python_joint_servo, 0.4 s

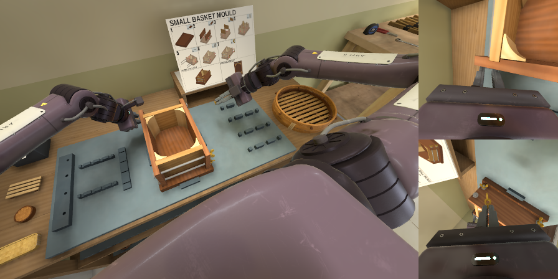R joints 31 100 -47 111 -28 25 14, 491 -354 194, 51 55 -67, -79 -1 -61, 3. L joints 85 15 -96 70 -49 -11 -143, 652 -48 131, 42 -35 -84, -85 16 -50, 16. Torso joints 739. Base. Head -35 56. Camera 114 -44 638, 46 -32 -83, -57 -82 0
right.servo_j([0.533, 1.742, -0.825, 1.930, -0.482, 0.439, 0.239])
right.gripper.move(0.003)
left.servo_j([1.489, 0.259, -1.676, 1.228, -0.859, -0.185, -2.489])
left.gripper.move(0.016)
torso.move(0.739)
base.move(0.000, 0.000, 0.000)
head.move(-0.608, 0.975)

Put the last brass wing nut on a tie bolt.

right.servo_j([0.592, 1.285, -0.743, 1.578, -0.665, 0.553, 0.163])
right.gripper.move(0.000)
left.servo_j([1.490, 0.262, -1.675, 1.234, -0.859, -0.186, -2.487])
left.gripper.move(0.000)
head.move(-0.605, 0.975)
